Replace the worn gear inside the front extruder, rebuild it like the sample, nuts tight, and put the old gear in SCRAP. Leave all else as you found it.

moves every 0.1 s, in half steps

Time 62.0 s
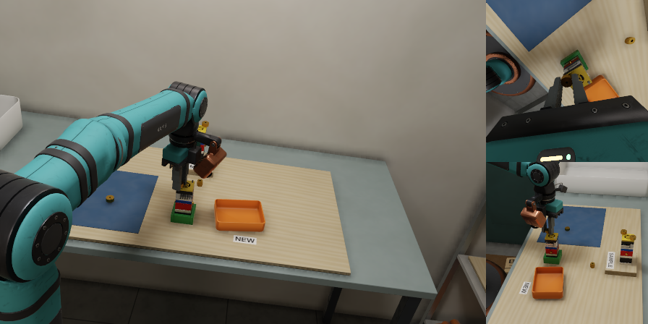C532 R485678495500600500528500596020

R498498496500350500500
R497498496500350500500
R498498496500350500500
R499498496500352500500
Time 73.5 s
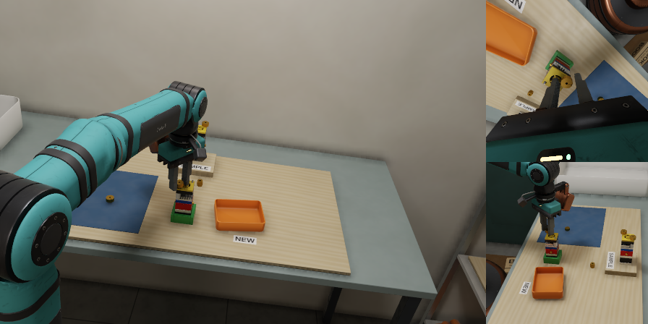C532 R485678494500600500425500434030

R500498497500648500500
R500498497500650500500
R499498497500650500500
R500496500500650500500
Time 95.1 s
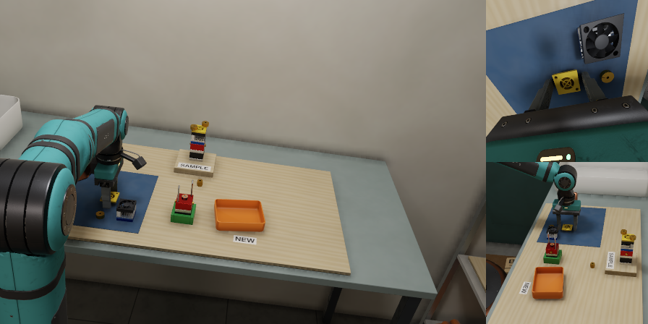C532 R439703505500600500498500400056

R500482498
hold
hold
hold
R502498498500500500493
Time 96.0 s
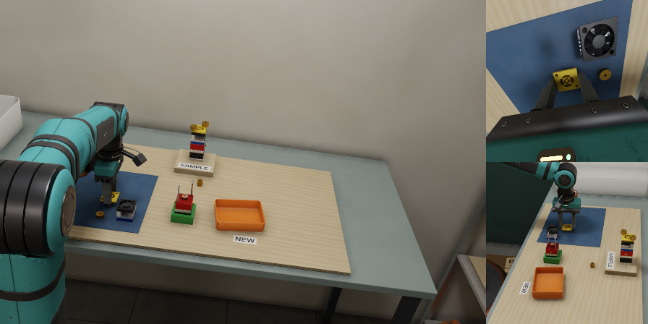C532 R439701505500600500498500400042

R500498498500500500493
hold
R500496498500500500493
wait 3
R502476498
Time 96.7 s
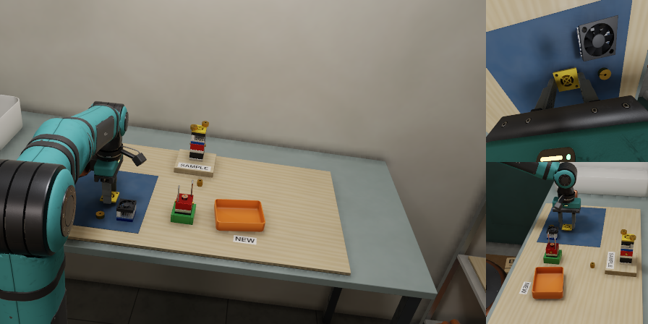C532 R439701505500600500498500400041

R504452496
R514426486
R526418472
R545432451
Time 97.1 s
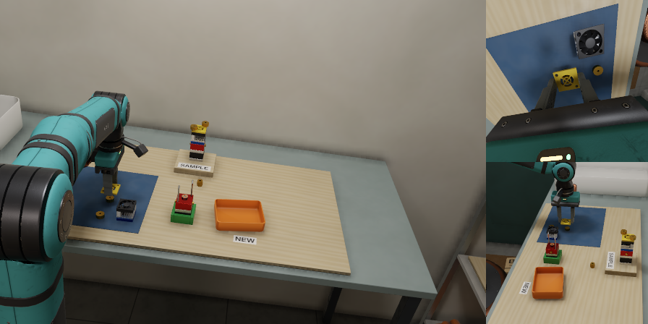C532 R440692504500600500498500400041

R561460437
R565496435
R557524443
R537536461
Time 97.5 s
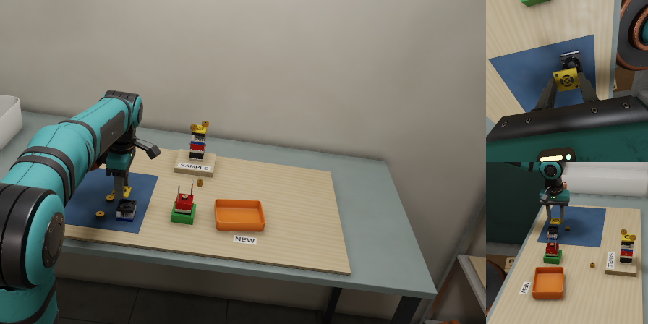C532 R449688495500600500498500400041

R520534478
R508520490
hold
hold
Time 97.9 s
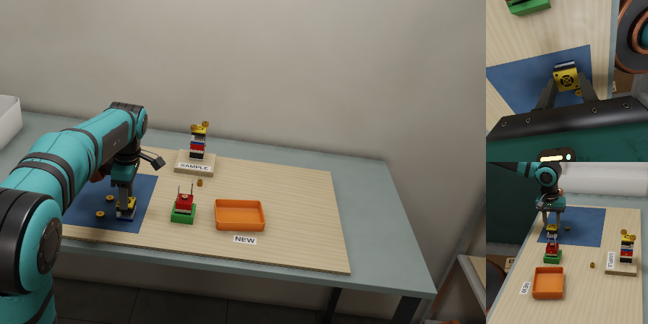C532 R452693492500600500498500400041

hold
R502500500
hold
R502504500
R502504498
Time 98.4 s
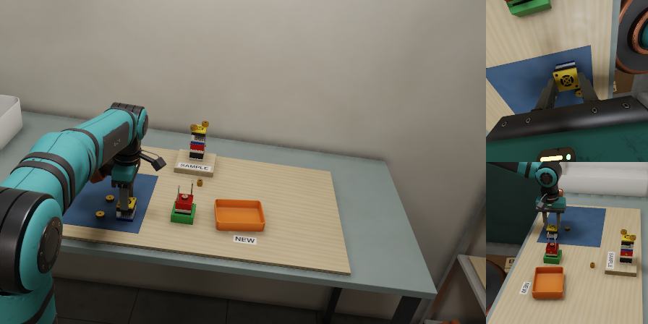C532 R453694492500600500498500400041

R500504498
hold
hold
hold
R500498498500500500515
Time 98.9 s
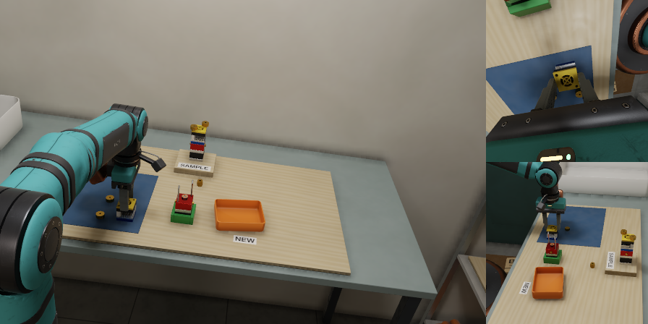C532 R453695492500600500498500400041

hold
hold
hold
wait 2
R502474498500504500500
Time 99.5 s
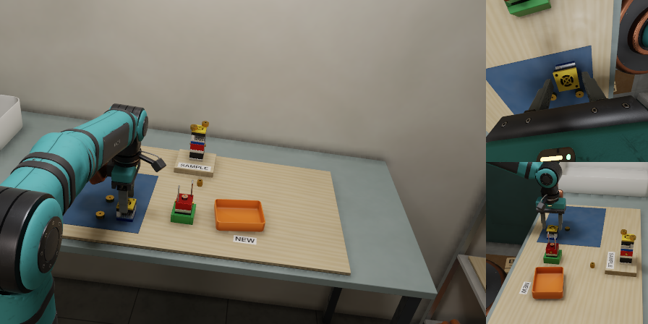C532 R453695492500600500498500400056

R508450500500512500500
R526422503500536500500
R544408506500562500500
R563410509500588500500
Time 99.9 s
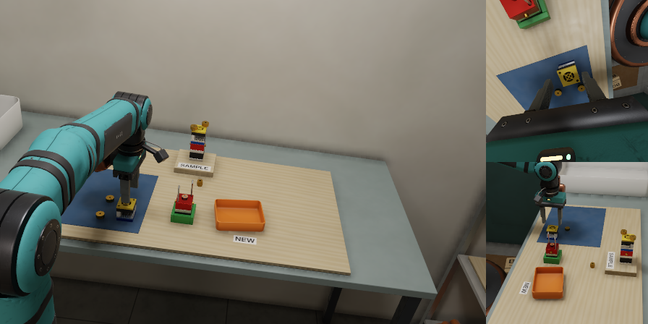C532 R456685493500600500483500401056

R575418509500604500493
R581432511500614500500
R581444512500616500493
R582456513502618499500
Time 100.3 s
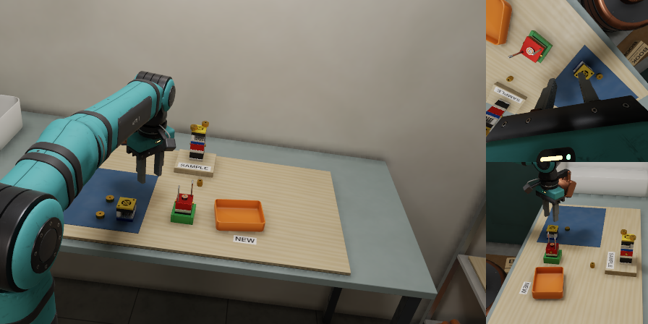C532 R468673495499600500430499429042

R583466513501618499493
R582482513501618498500
R581498512500614500493
R570524509498598499500
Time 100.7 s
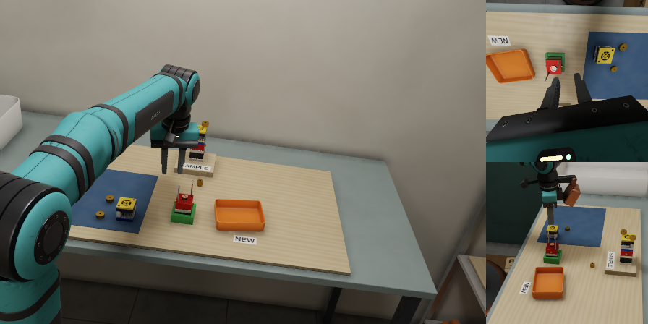C532 R481669497499600501401500487028

R556544507500578500500
R532560506500550498500
R516566502
R504562499
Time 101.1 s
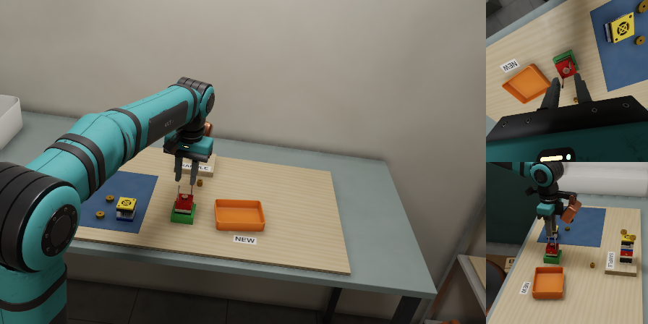C532 R489678498500600500403500522028

R500554498
R500536498
hold
hold
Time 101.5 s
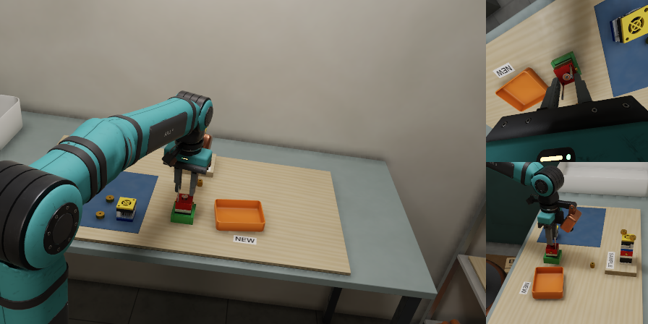C532 R489685498500600500403500523028

hold
hold
R500510498
R500520500
R500526500
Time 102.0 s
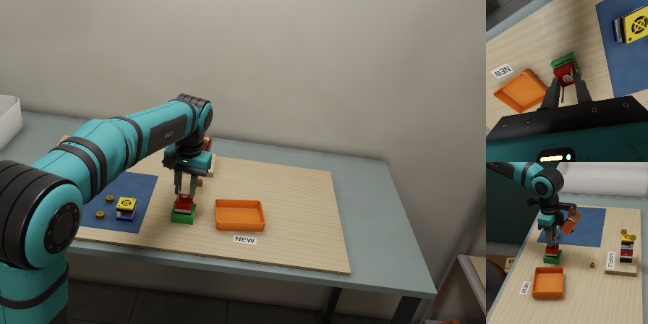C532 R489687498500600500403500523028

R500520500
R500512498
hold
hold
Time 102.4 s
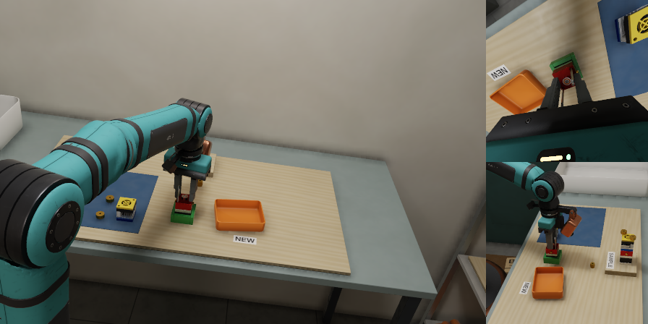C532 R489690499500600500403500523028

R500498498500500500472
hold
hold
hold
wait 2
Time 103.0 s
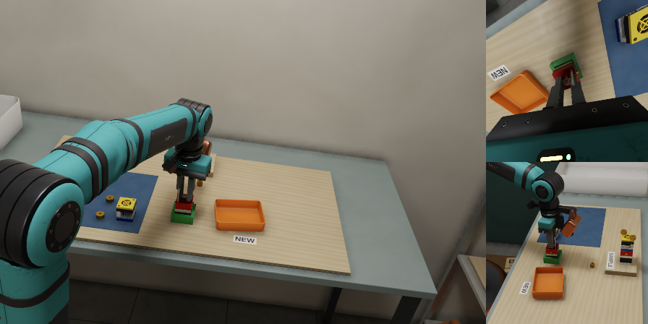C532 R489690499500600500403500523015

R498498500500516500500
R498496500500532500500
R498496500500546500500
R499494498500550500500
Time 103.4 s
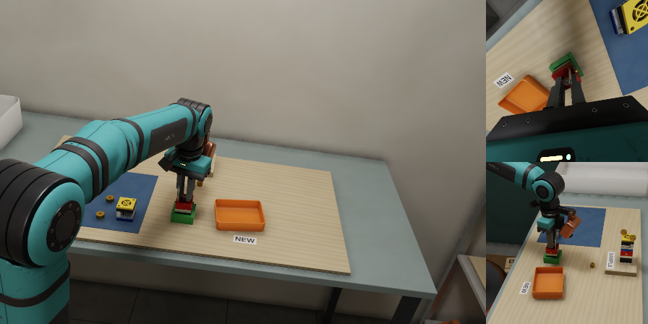C532 R489690499500600500408500539015

R499494498500550500500
R499492498500550500500
R499492498500552500500
R499492498500552500500
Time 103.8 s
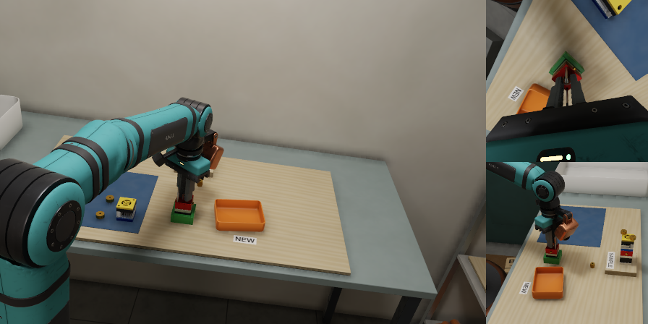C532 R489689499500600500423500563015

R499492498500552500500
R499490499500550500500
R499490499500550500500
R500490497500550500500
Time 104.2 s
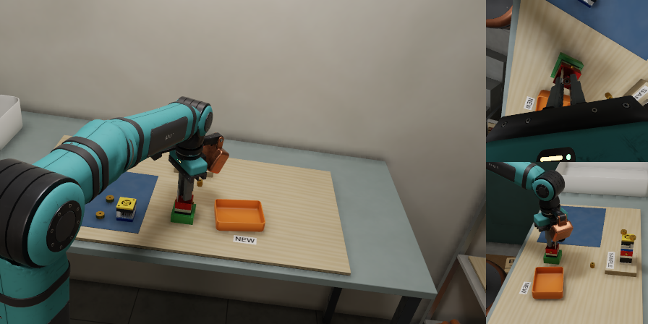C532 R489689499500600500444500583015

R500492497500550500500
R499492497500552500500
R498492499500552500500
R498492499500548500500
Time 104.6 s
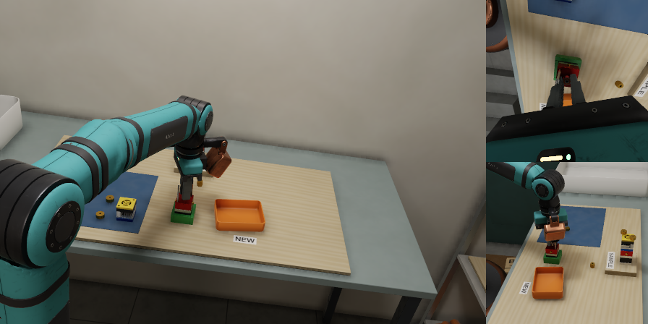C532 R489688499500600500470500595015

R500490500500534500500
R501488498
R500490498
hold
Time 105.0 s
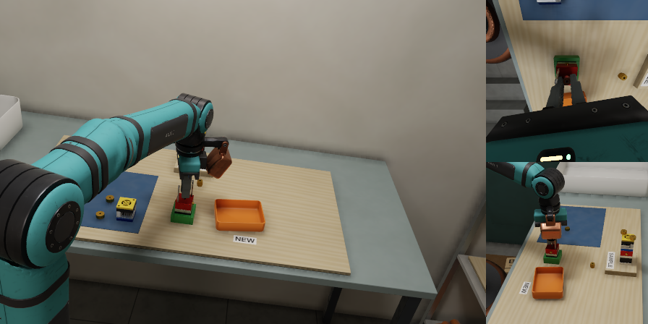C532 R489687499500600500481500598014

hold
hold
R498472498
R498448498
R496422499500498500500
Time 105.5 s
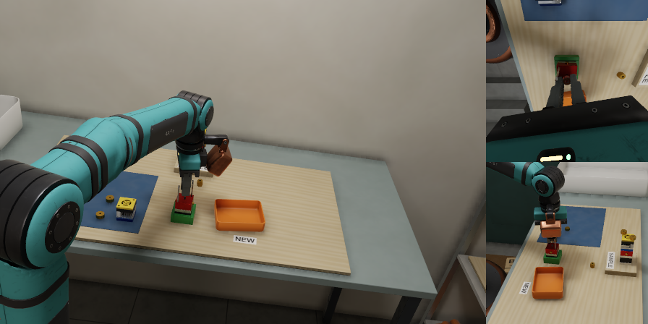C532 R489684499500600500481500598014

R489416502500494500500
R471428513500478500500
R446450524500458500500
R417480538500434500500
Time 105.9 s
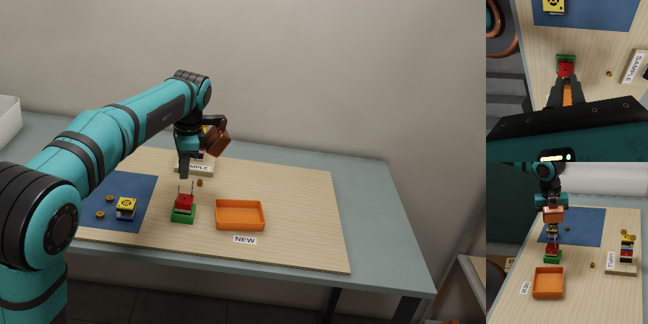C532 R485672500500600500472500596014

R394506548500418500500
R381530554502408501500
R376546555502406501500
R378558554502406501500
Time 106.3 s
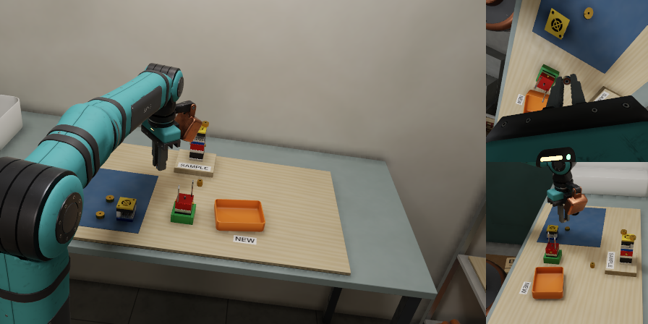C532 R468675509501600500431501572014

R382566553501408501500
R386576552501412502500
R392582549501416502500
R403586543501424502500
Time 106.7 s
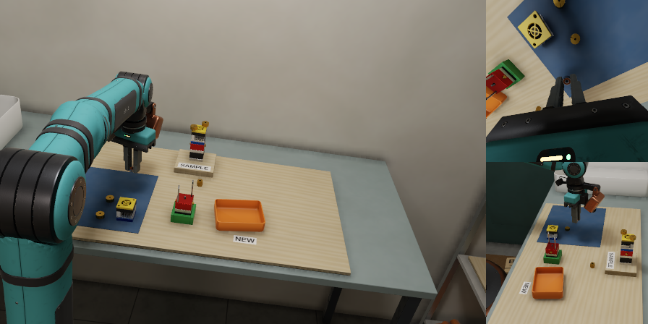C532 R449687517501600500404501529014

R419588535501436502500
R445580523500456502500
R469568513500474502500
R486548504
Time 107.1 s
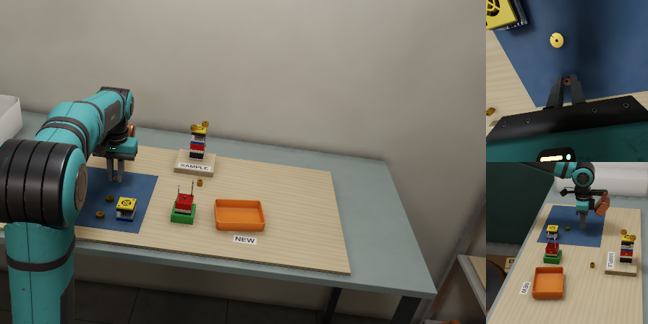C532 R439699522500600500400500501014

R496532500
hold
R502504498500500500514
hold
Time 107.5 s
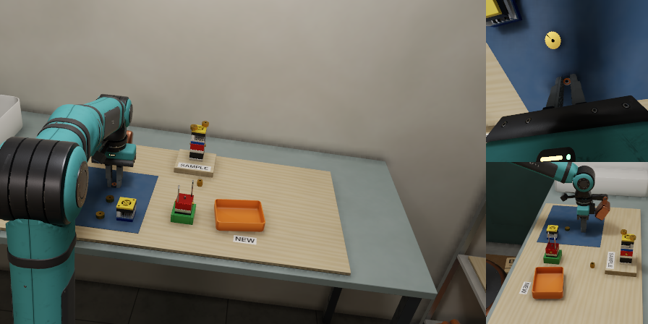C532 R438704523500600500400500498022

hold
hold
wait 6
R504476498
R508452494502494500528
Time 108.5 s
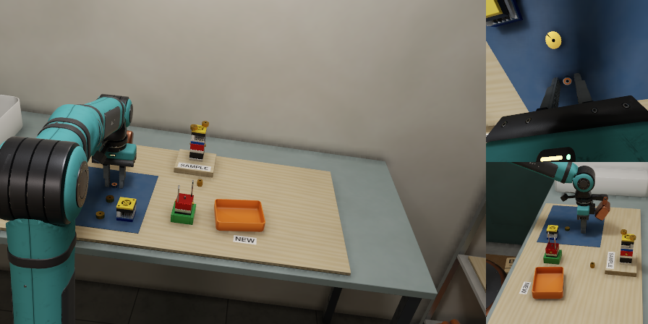C532 R438704523500600500400500498028

R526422486502478500500
R549406475500460500500
R574404464500440500500
R589408456500424500500
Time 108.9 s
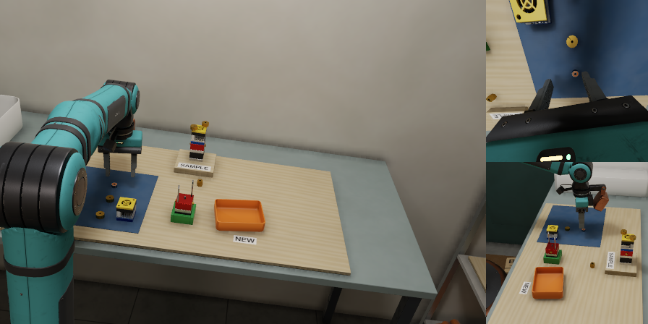C532 R444691520500600500402500481056

R601418451500412500500
R607426447501406498500
R613434446501402498500
R616442443499400497500
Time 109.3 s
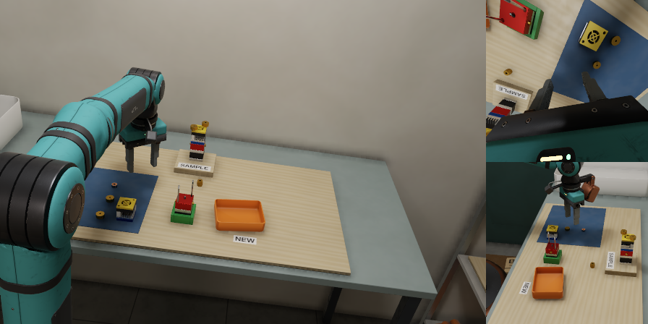C532 R458680513500600500419500441056

R620452441498398499500
R618464443499398499500
R610480446499404498500
R595498453499416498500
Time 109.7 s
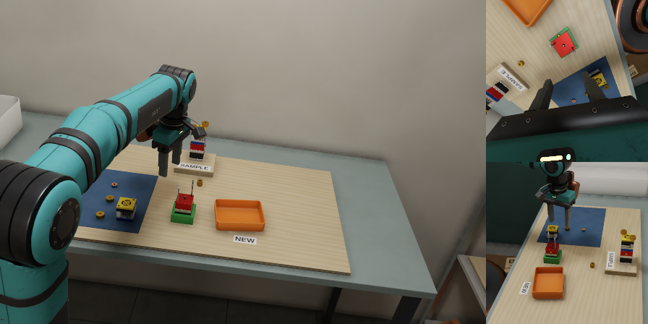C532 R479672503500600501470500405056

R569522466499440498500
R543542478500462500500
R521556488
R508562494500492500500
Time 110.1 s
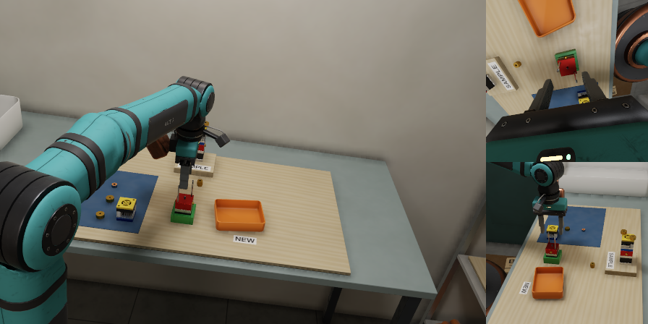C532 R489677499499600501497501400056

R502558498
R500550498
R500532498
hold
